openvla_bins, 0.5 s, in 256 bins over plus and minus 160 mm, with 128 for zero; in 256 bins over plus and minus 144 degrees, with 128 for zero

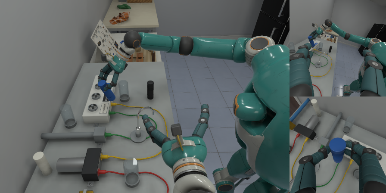R -181 -52 890, -56 77 31, -48 -60 64, 29, tips 0 -24 145, 12 23 146, -12 22 146. L 76 49 496, -3 -57 82, 96 -24 -13, 126, tips 0 75 145, 12 -74 147, -12 -74 147. Base. Camera 1554, -2 -78 -63

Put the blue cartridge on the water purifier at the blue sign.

87 83 218 125 136 146 30 128 128 128 128 128 128 128 128 128 128 128 128 128 128 128 255 128 128 128 128 128 128 128 128 128 128 128 128
